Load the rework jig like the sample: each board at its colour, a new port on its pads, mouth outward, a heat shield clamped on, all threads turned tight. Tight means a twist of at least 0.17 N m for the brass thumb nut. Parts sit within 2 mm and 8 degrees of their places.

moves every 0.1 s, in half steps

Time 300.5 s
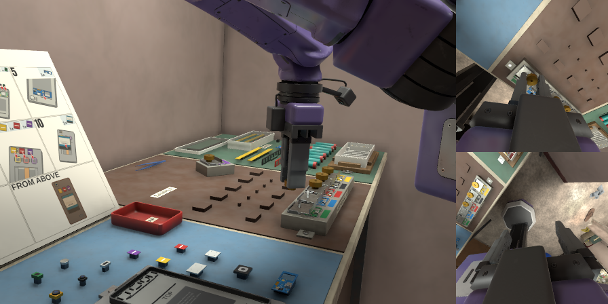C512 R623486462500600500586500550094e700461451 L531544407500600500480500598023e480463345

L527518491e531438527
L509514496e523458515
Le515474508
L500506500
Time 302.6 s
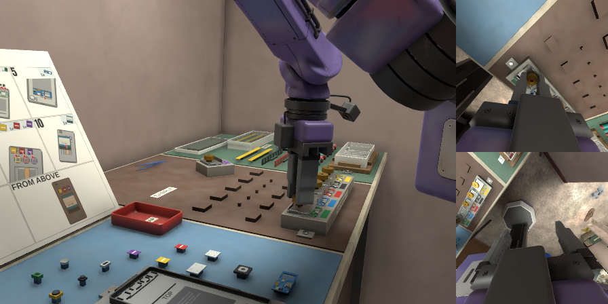C512 R622486462500600500586500550094e700461451 L533550406500600500474500597023e490447353

hold
hold
hold
L500502500500548500500
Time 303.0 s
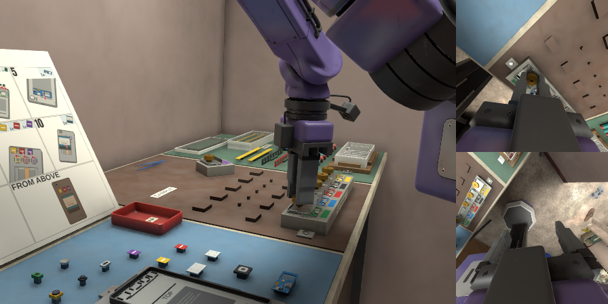C512 R623486462500600500586500550094e700462451 L533550406500600500474500597023e490446353

L500502500500598500500e473536491
L500502500500640500500
L500502500500656500500e461558488
L500500500500662500500
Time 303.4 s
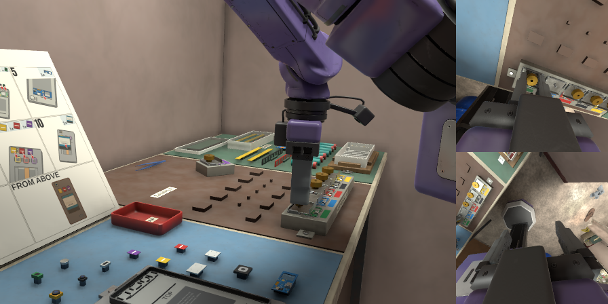C512 R622486462500600500586500550094e700462451 L533550406500600500534500594023e486452352

L500500500500664500500e467556488
L500500500500664500500
L500500500503662501500e478550491
L500500500503662501500
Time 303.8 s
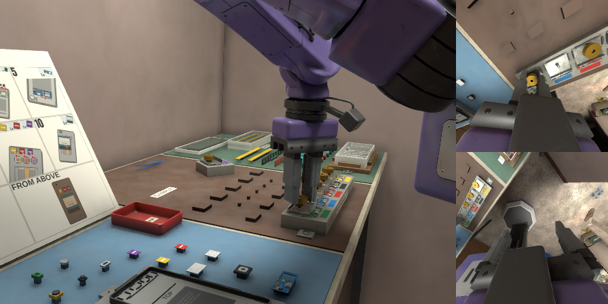C512 R622486462500600500586500550094e700462451 L533550406500600500595500532023e482460350

L498500501502662499500e483544493
L500500500500664500500e483542493
L500500500500664500500
L500500500501664502500e486540494
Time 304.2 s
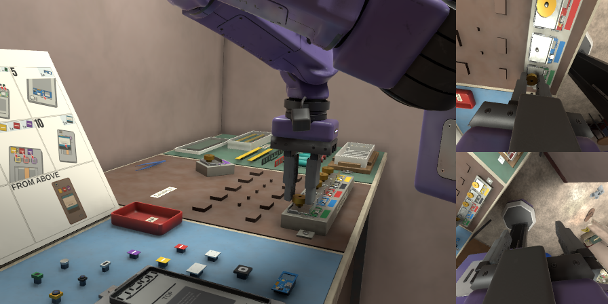C512 R622486462500600500586500550094e700462451 L533550406500600500585500447023e479466349

L500500500501662502500
L500500500501662502500
L500500500502662499500e494532496
L500500500502664499500
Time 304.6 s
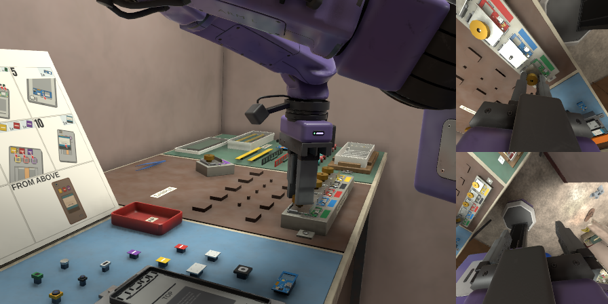C512 R622486462500600500586500550094e700462451 L533550406500600500523500403023e477471348

L500500500503664501500e493536495
L500500500503662501500
L500500500503662501500
L500500500503662501500e495530494
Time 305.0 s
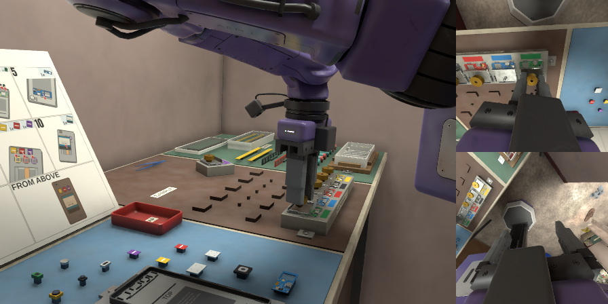C512 R622486462500600500586500550094e700461451 L533550406500600500439500421023e476476348

L500500500502662499500
L500500500502662499500
L500500500502654499500e497524495
L500500500502614499500
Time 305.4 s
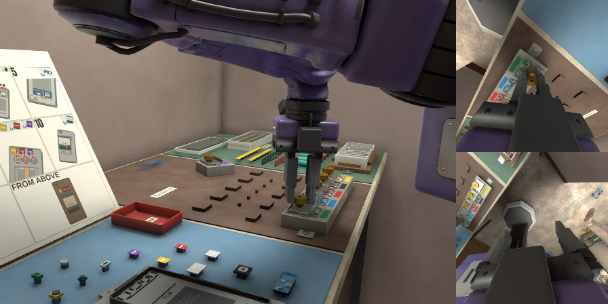C512 R622486462500600500586500550094e700461451 L533550406500600500400500498023e476480347

L500500500502566499500
hold
hold
hold
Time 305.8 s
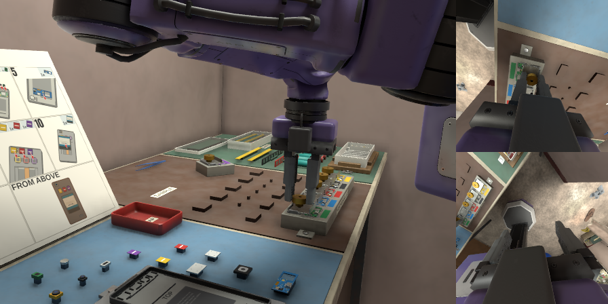C512 R622486462500600500586500550094e700461451 L533550406500600501407500536023e475481347

hold
L500500500498500501513
hold
hold
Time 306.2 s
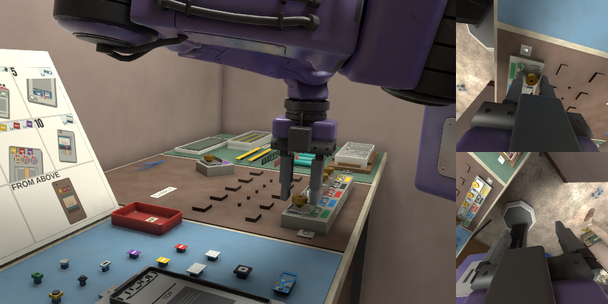C512 R622486462500600500586500550094e700461451 L533550406500600500407500536036e475481347

hold
L500498500500474500500
L500496500500428500500
L500496500500384500500e503484501
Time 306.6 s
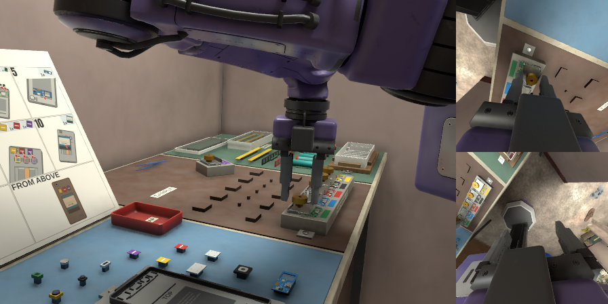C512 R622486462500600500586500550094e700461451 L533550406500600500401500517036e475480347

L500498500500358500500
L500498500500346500500
L500498500500342500500e502478499
L500498500500340500500
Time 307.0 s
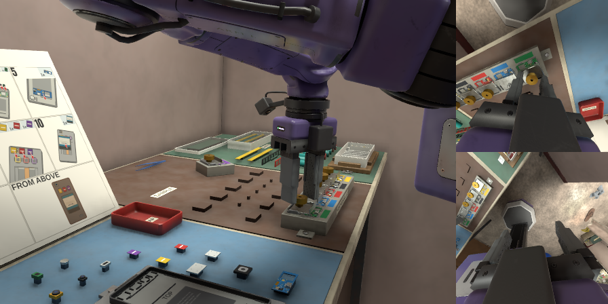C512 R622486462500600500586500550094e700461451 L533549406500600500421500439036e476477348

L500500500500342500500
L500500500500342500500e506474504
L500500500500342500500
L500500500500340500500e505476502
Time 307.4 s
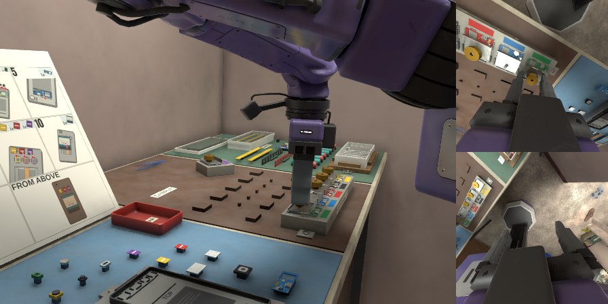C512 R622486462500600500586500550094e700462451 L533549406500600500485500401036e477473348

L500500500500340500500
L500500500499340498500
L500500500499340498500e511468504
L500500500499340498500
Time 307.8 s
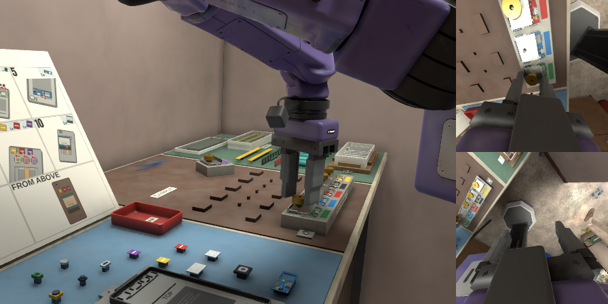C512 R622486462500600500586500550094e700462451 L533549406500600500574500433036e478468349

L500500500500342500500e512468505
L500500500500342500500
L500498500500342500500e514464506
L500498500499340498500
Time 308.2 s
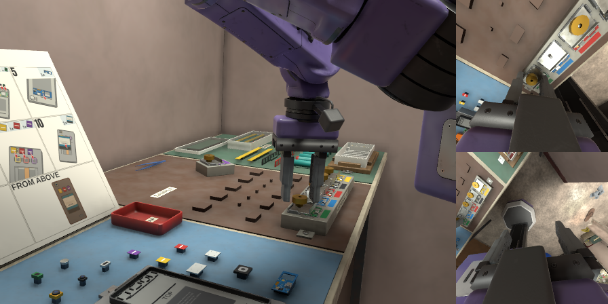C512 R622486462500600500586500550094e700461451 L533549406500600500599500513036e481462350

L500500500499340498500e521458505
L500500500499340498500e524456508
L500500500500342500500
L500498500500342500500e530450510
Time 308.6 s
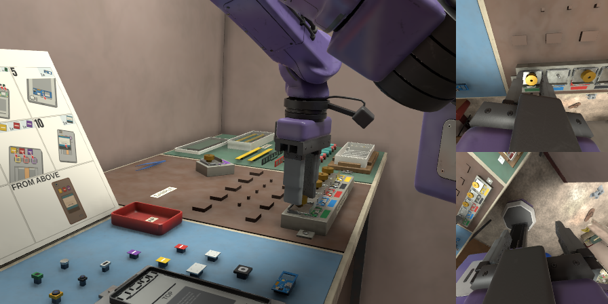C512 R622486462500600500586500550094e700462451 L533549406500600500553500585036e484455351

L500500500500342500500
L499500498500366500500e529458508
L500500500500412500500
L500498500500456500476
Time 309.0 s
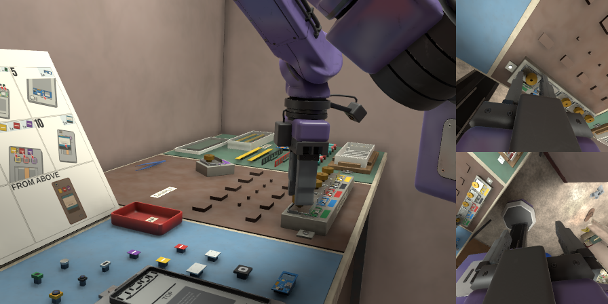C512 R623486462500600500586500550094e700461451 L533549406500600500489500599036e489448352

hold
hold
hold
L498500501500528500500
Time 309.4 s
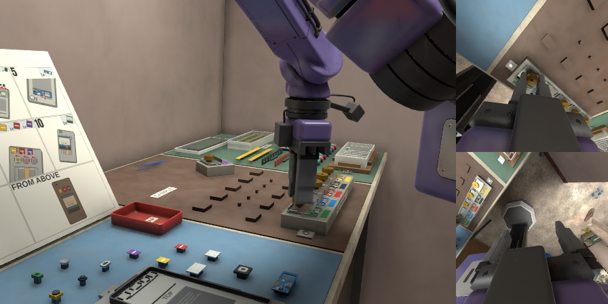C512 R622486462500600500586500550094e700462451 L533549406500600500485500599023e490447353

L500500500500574500500e479528493
L500500500500618500500
L498500501500644500500e465552488
L498500501500654500500
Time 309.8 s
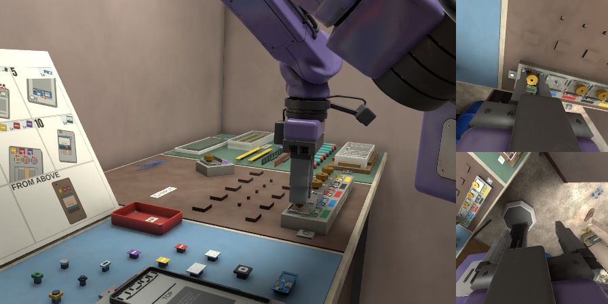C512 R622486462500600500586500550094e700461451 L533549406500600500535500594023e486452351

L498500501500658500500e470552488
L498500501500658500500
L498500501500658500500e475548490
L498500501500658500500
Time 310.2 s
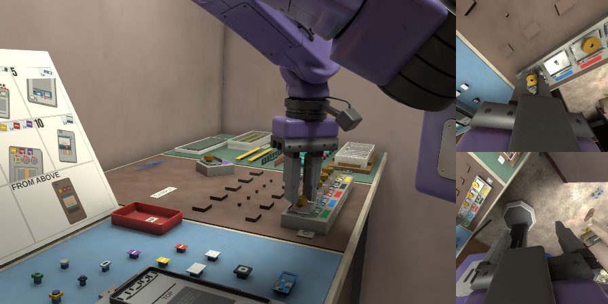C512 R623486462500600500586500550094e700462451 L533550406500600500597500525023e482460350

L501500502502660499500e480544492
L501500502502660499500
L501500502502660499500e485540492
L501500502502660499500
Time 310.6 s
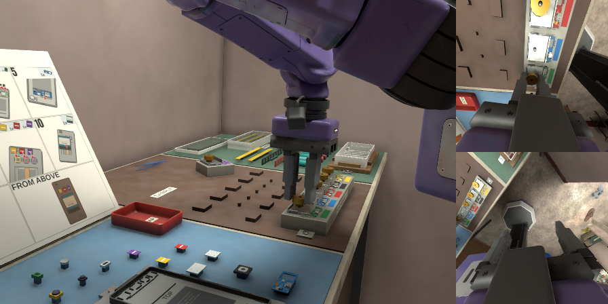C512 R622486462500600500586500550094e700461451 L533550406500600500581500441023e479466349

L501500502503660501500e487538493
L501500502503658501500
L501500502503658501500e490534494
L500500500503658501500
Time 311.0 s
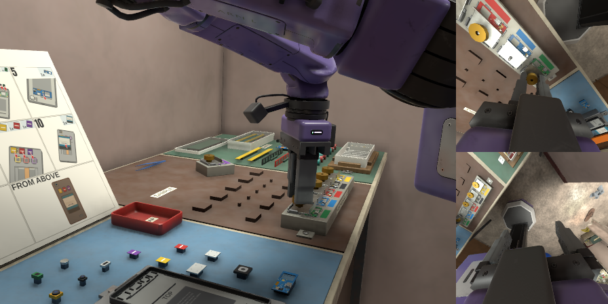C512 R622486462500600500586500550094e700461451 L533550406500600500507500400023e477471348

L500500500503660501500e496532496
L500500500502660499500
L500500500502660499500e496530496
L500500500502660499500
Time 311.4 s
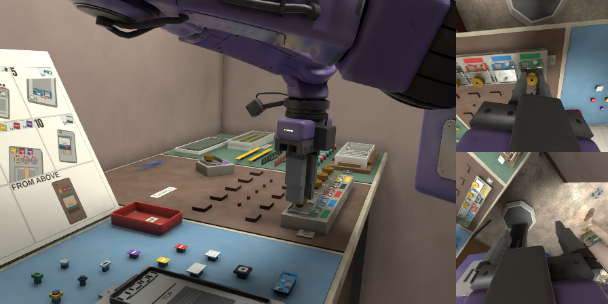C512 R623486462500600500586500550094e700462451 L533550406500600500428500430023e476476348

L500500500502660499500e496530496
L500500500502660499500
L500500500502658499500
L500500500502632499500e498524496
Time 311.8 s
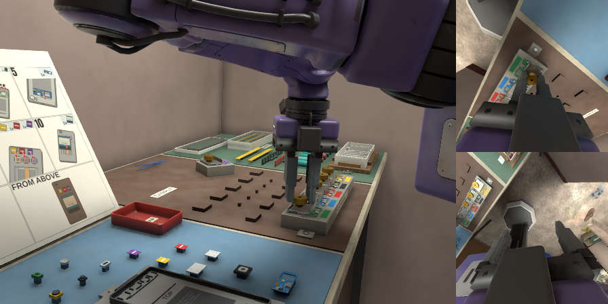C512 R623486462500600500586500550094e700461451 L533550406500600500400500510023e476479347

L500500500500586500500
L500500500500544500500
hold
hold
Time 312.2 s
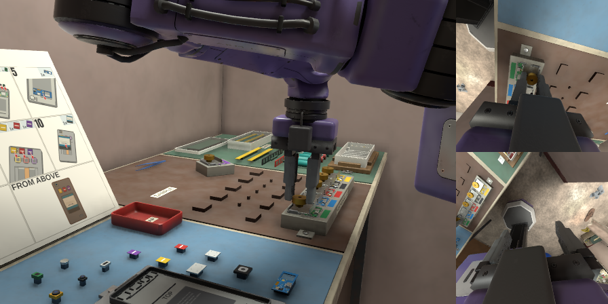C512 R622486462500600500586500550094e700462451 L533550406500600500407500536023e475482347

hold
hold
L500500500500500500513
hold
hold
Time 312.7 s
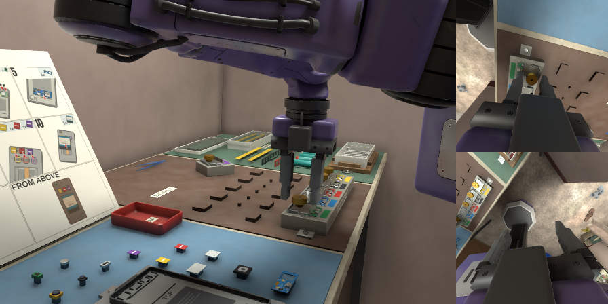C512 R622486462500600500586500550094e700462451 L533550406500600500407500537036e475482347

hold
L500500500500492500500
L500500500500450500500
L500500500500404500500
